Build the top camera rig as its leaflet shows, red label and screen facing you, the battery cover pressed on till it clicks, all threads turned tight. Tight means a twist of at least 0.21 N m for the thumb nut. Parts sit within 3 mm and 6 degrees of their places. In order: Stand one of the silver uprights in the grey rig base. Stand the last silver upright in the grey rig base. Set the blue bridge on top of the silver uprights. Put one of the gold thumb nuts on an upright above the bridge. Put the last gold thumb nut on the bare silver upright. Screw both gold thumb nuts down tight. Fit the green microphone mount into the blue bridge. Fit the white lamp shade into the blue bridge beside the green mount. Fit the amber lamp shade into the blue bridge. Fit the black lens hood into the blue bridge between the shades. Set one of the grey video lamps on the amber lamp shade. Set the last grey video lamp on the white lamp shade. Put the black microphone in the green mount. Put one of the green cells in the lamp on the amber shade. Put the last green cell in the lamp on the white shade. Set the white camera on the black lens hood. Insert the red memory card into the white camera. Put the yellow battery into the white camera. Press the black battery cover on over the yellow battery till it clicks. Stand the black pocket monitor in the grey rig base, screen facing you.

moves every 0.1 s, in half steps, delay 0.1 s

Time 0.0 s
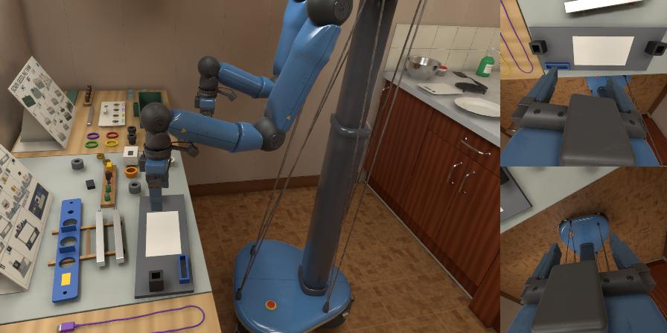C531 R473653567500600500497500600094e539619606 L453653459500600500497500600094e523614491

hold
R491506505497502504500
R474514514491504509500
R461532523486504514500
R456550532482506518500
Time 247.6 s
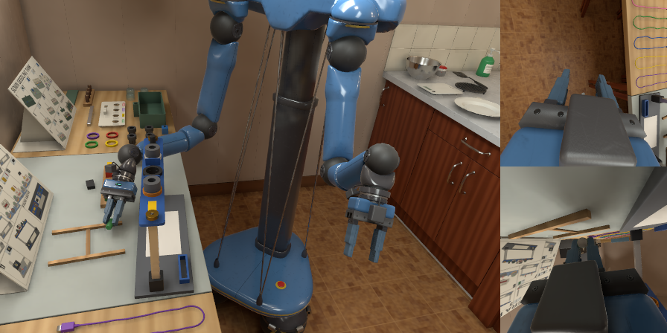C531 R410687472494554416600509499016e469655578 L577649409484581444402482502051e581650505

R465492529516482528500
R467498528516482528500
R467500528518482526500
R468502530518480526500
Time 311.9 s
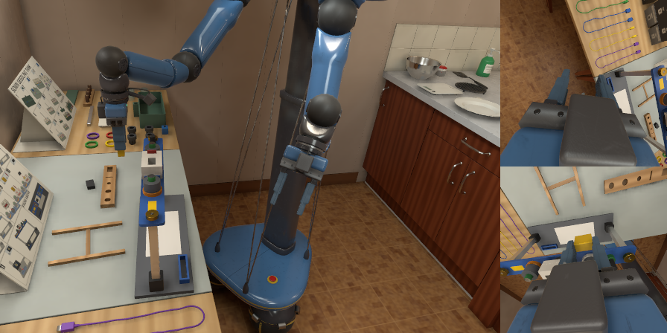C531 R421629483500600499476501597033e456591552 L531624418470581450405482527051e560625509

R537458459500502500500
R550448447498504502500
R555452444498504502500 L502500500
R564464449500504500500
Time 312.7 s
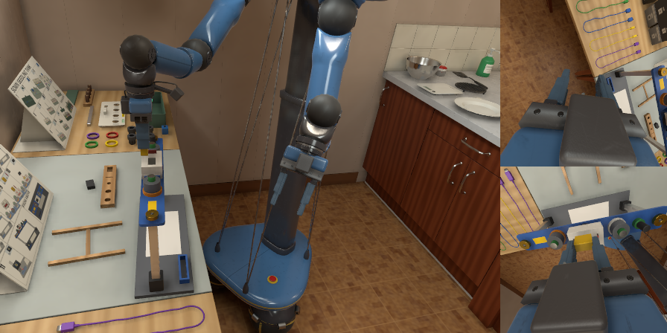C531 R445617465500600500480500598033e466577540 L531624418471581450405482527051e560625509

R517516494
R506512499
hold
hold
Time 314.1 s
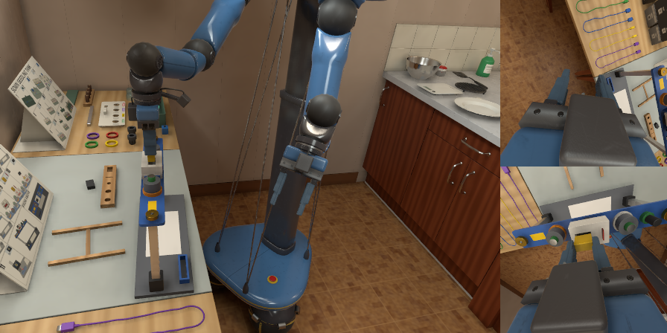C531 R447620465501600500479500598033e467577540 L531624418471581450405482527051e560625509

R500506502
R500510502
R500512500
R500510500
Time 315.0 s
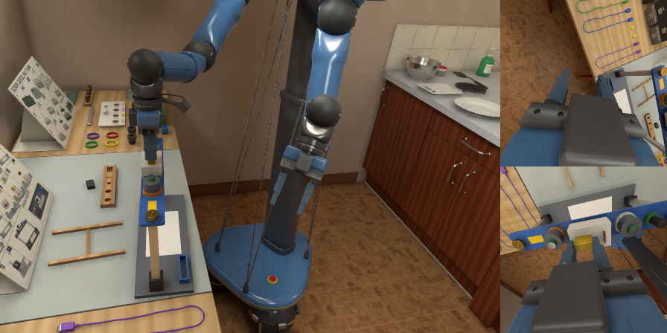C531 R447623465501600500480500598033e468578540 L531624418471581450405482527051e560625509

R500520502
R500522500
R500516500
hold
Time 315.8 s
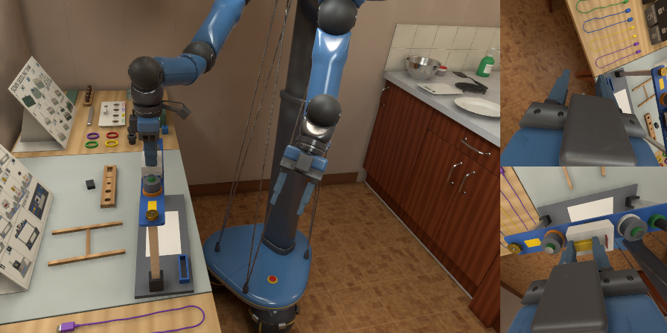C531 R447627465500600500480500598033e468579541 L531624418470581450405482527051e560625509

hold
hold
hold
hold
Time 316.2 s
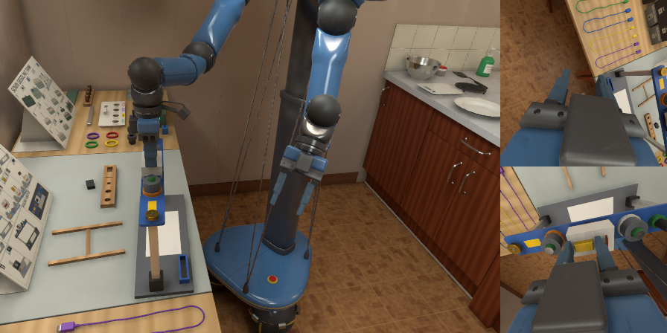C531 R447628464501600500480500598043e468579541 L531624418471581450405482527051e560625510

hold
R495466505
R483438508500498500517
R454460520498496502500
R424500534497494504500
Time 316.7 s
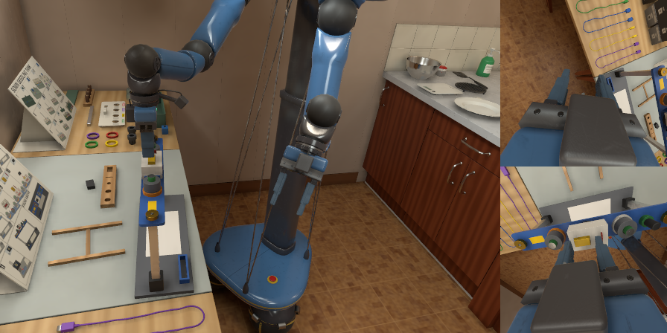C531 R442620466500600500479500598043e465579541 L531624418470581450405482527051e560625509

R411528544497492506500
R413542546497492506500
R420550549499492506500
R426550550499492506500
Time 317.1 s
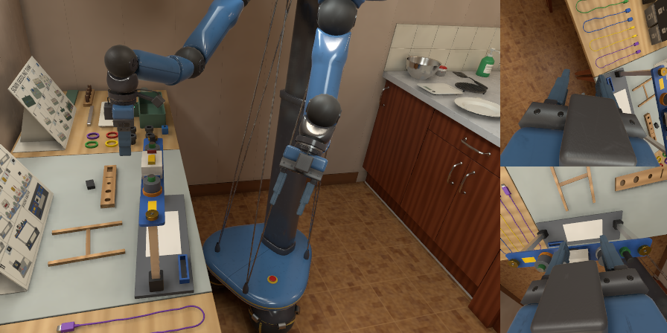C531 R423628476496600497473501596060e458588549 L531624418471581450405482527051e560625509

R430552553499494506500
R435554557499494506500
R437556561499494508500
R442558562499494508500
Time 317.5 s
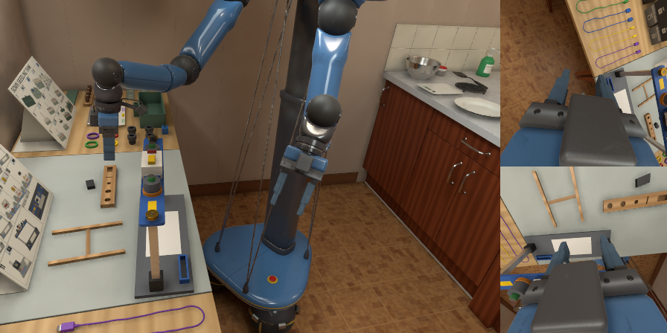C531 R408640489491599496468501595060e453597559 L531624418470581450405482527051e560625509

R448560565499494506500
R454564566497494506500
R456568562495494509500
R455570558495496509500
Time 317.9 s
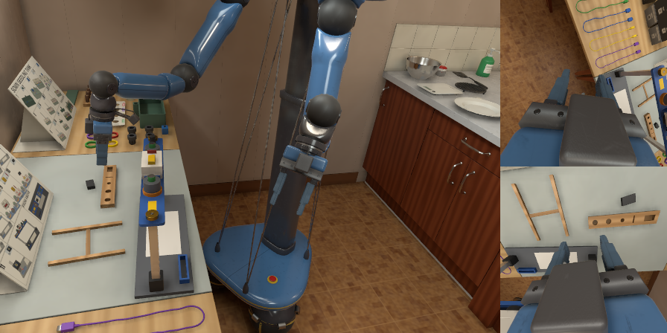C531 R397654503486599493463501593060e453608570 L531624418470581450405482527051e560625509

R451568557495496509500
R447564557493494509500
R443562558493494511500
R445562560496494513500
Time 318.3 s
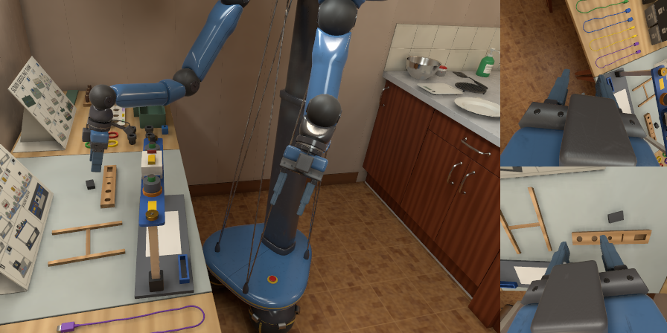C531 R386669515480597488459503591060e452614581 L531624418470581450405482527051e560625509

R449560559498492512500
R453560557498494512500
R460556548497496510500
R471552538499496508500
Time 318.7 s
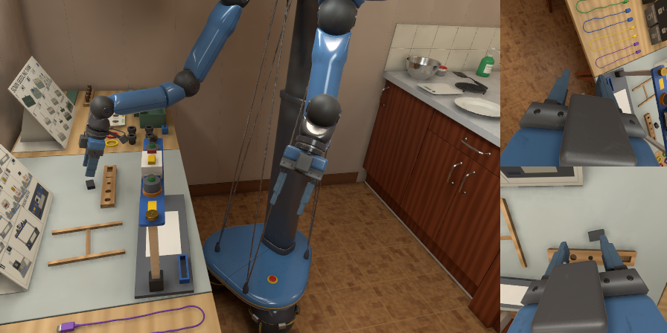C531 R376681526473595485455501589060e452617587 L531624418470581450405482527051e560625509

R483542524
R492532513500498502500
R497516506
R500504502
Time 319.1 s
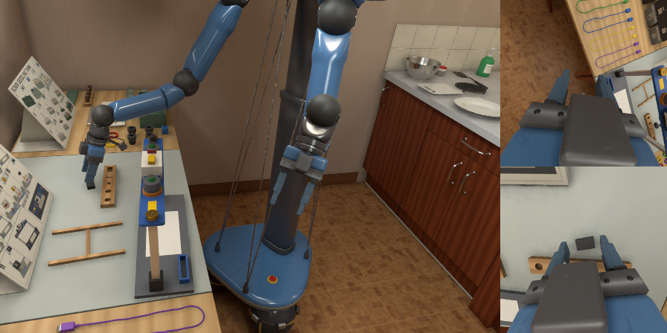C531 R372690531471594484453500588060e451617589 L531624418471581450405482527051e560625510

hold
hold
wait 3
R500518500500500502500
R500536500
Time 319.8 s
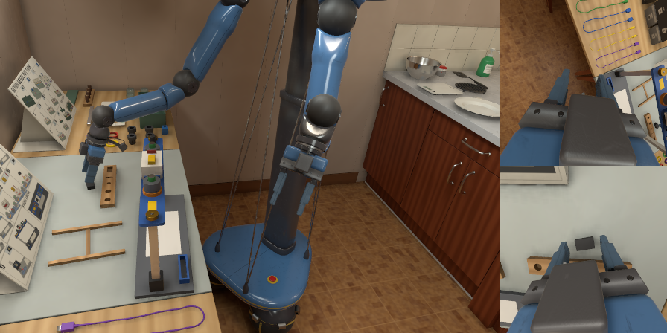C531 R372690531470594484453500589060e451617589 L531624418471581450405482527051e560625509

R500536500
R498528500498500502500
R500518500
R500504500500500500500
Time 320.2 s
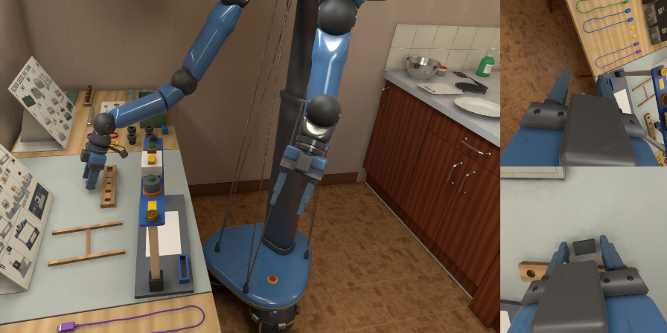C531 R372698531469594484454500589060e449616588 L531624418471581450405482527051e560625509

hold
R500498502500500500460
R500500502500500500460
R500500500500500500460
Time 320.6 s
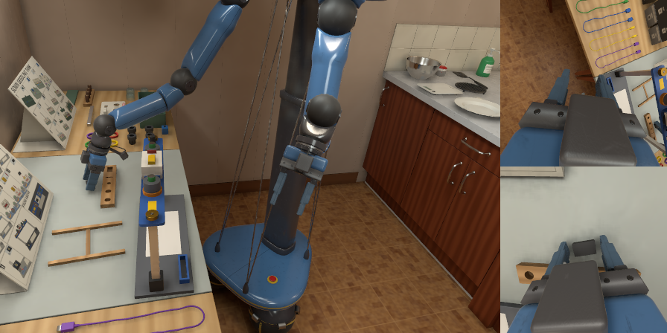C531 R372698531469594484454500589060e449616588 L531624418471581450405482527051e560625510

hold
R500500500500500500460
R500500500500500500490
R500498500500500500490
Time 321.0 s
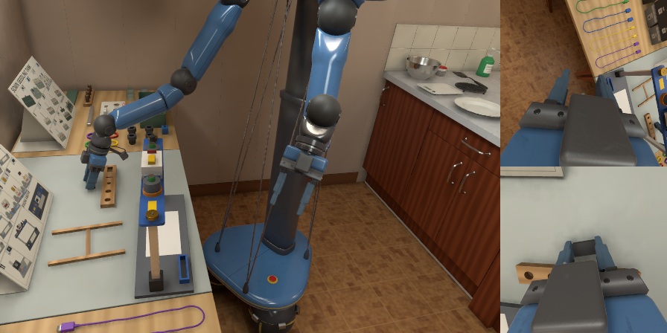C531 R372698531469594484454500589041e449616587 L531624418470581450405482527051e560625509

R500498500500500500490
hold
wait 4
R502472500
R506440497
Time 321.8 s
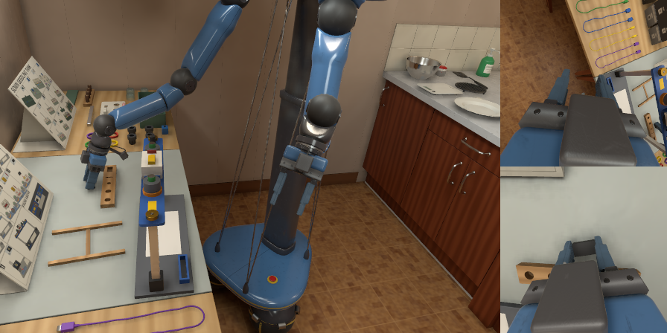C531 R372695531469594484454500589041e450617588 L531624418471581450405482527051e560625510

R520420485500500498500
R533410474499498496500
R543412462499498496500
R550418453501500494500
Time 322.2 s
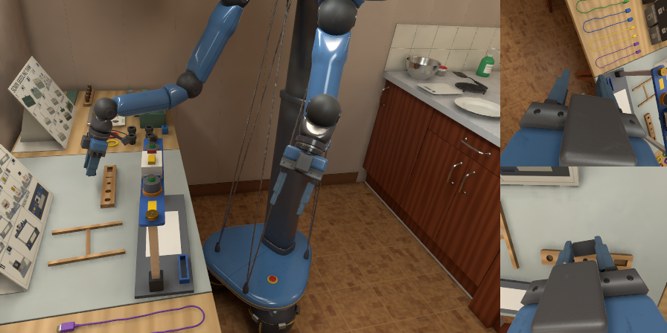C531 R377679527471594483453501588041e454619590 L531624418471581450405482527051e560625509

R553426445
R551428439501502496500
R548428433502506498500
R545430430504508497500
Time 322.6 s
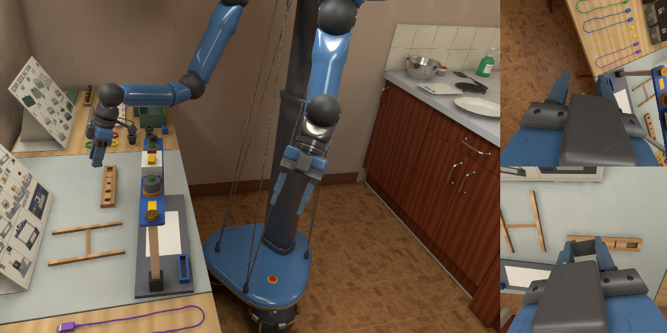C531 R388663514473595484454501589041e457618584 L531624418471581450405482527051e560625510

R543432430504508499500
R543434428502510502500
R545436430502512502500
R548436431502512502500
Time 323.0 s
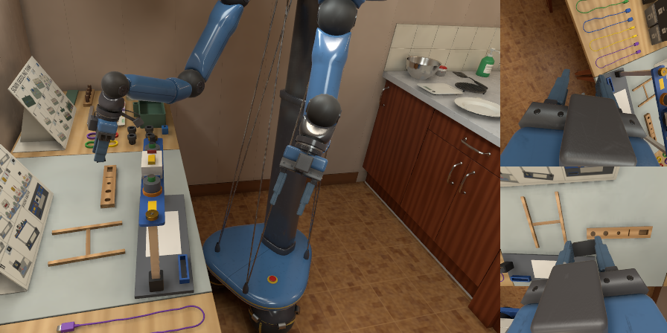C531 R398648499472595489461499592041e457611572 L531624418471581450405482527051e560625509

R552436433500510502500
R558438434500510502500
R565442439500510502500
R569444443498510502500
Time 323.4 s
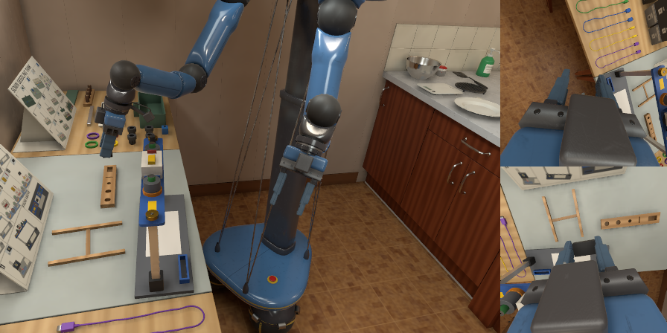C531 R412633482469595493470498595041e462600557 L531624418471581450405482527051e560625509

R576448446498508502500
R578450449498508500500
R583456453498508500500
R581460457498506500500
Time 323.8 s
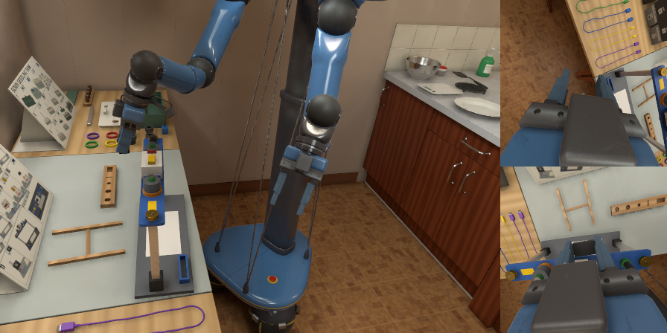C531 R429622471467594493476499597041e469592548 L531624418471581450405482527051e560625509

R576472466498506500500
R565486473498504500500
R546504482498502500500
R527514490
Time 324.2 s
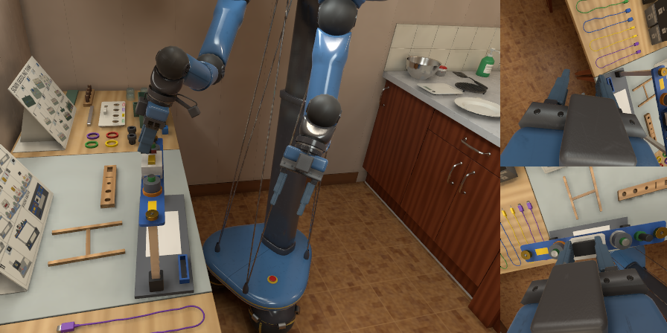C531 R444619465467594493479500598041e476589544 L531624418470581450405482527051e560625509

R512512496
hold
hold
hold
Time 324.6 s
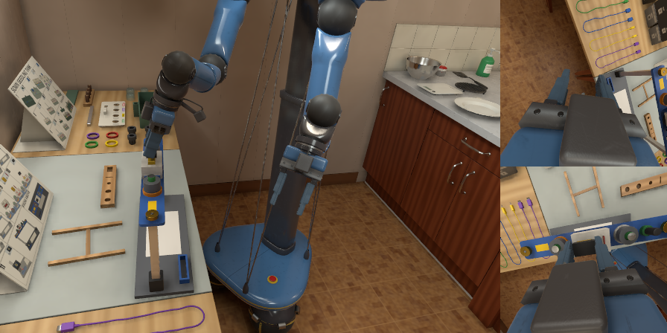C531 R445620464467594493479500598041e477589544 L531624418471581450405482527051e560625509

hold
hold
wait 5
R500506500500502502500
R502512500
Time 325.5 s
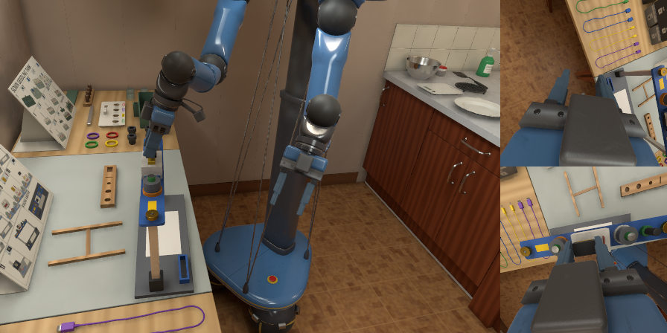C531 R445621464466594493480500598041e477589544 L531624418471581450405482527051e560625509

R502514500
R500512500
R500512502
R500512502
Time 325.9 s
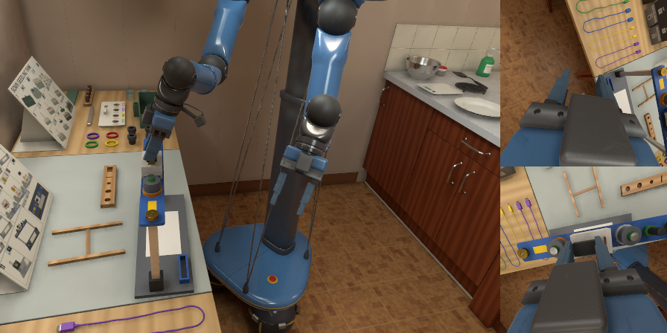C531 R445624464466594493480500598041e477590544 L531624418471581450405482527051e560625510

hold
R500502500
hold
hold
R500504500
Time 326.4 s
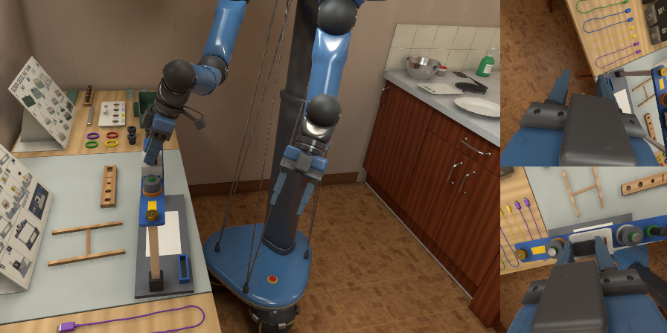C531 R445625464466594493480500598041e478590545 L531624418471581450405482527051e560625509

R500510500
R500514502
R500520502
R500526502
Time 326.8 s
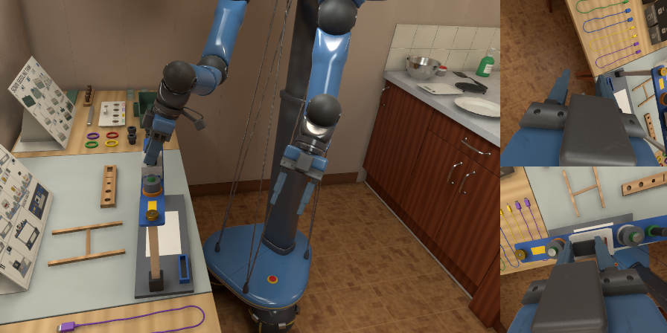C531 R445626464466594493480501598041e478590545 L531624418470581450405482527051e560625510

R500532502
hold
hold
hold
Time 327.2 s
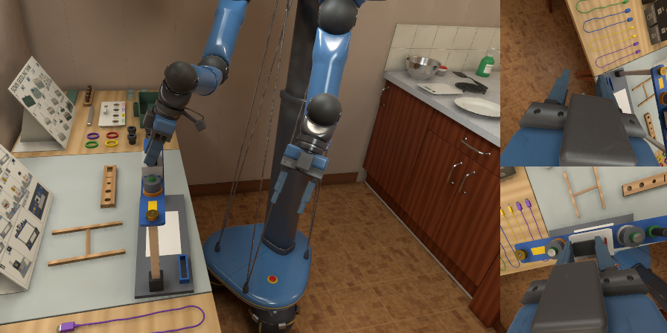C531 R445626464465593492480501598041e478591545 L531624419470581450405482527051e560625510

R498514500
R498500500
R500492500
R500486502
hold
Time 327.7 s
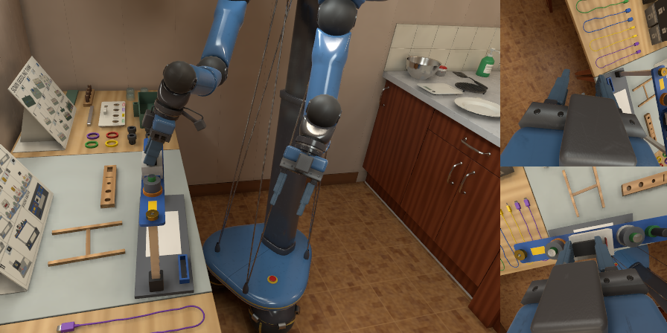C531 R445626464466594494480499598041e478590545 L531624417471582450405482527051e560625509

R502490502
hold
hold
hold
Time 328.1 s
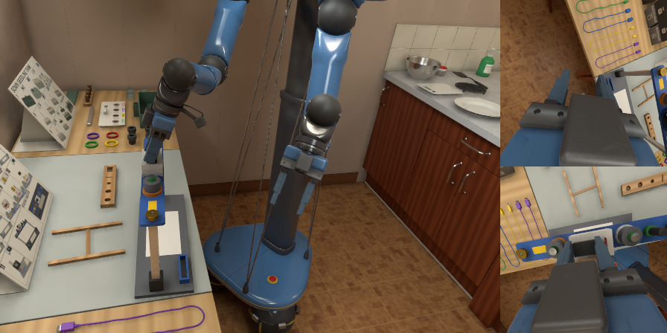C531 R445624464466594493480500598041e478590544 L531624418470581450405482527051e560625509

hold
hold
hold
R500500502
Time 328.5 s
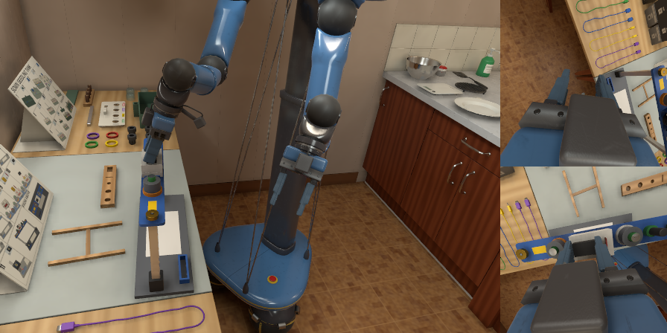C531 R445624464466594493480500598041e477590544 L531624418471581450405482527051e560625509

R500506502
R500508502
R500506500500500500510
hold
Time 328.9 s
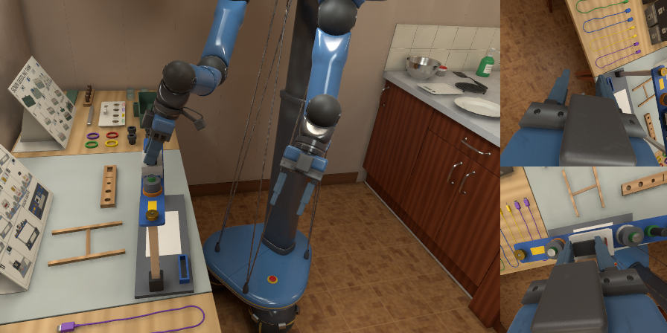C531 R445626464466594493480500598041e477591545 L531624418471581450405482527051e560625509

hold
hold
hold
hold
